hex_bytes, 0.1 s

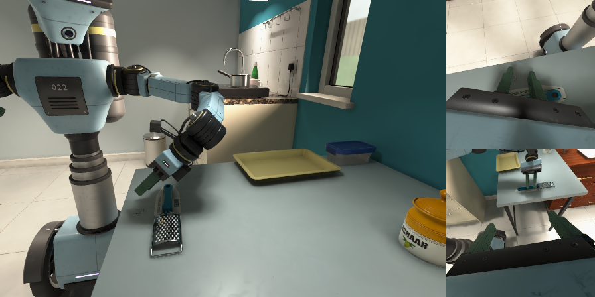R -536 99 484, 84 53 14, 23 -10 -97, 110. L -185 274 476, -72 70 -3, 14 19 97, 32. Camera 328, 1 34 94, 100 -2 0

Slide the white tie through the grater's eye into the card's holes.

8008008008008008000007EA7E880E87385E76FB66
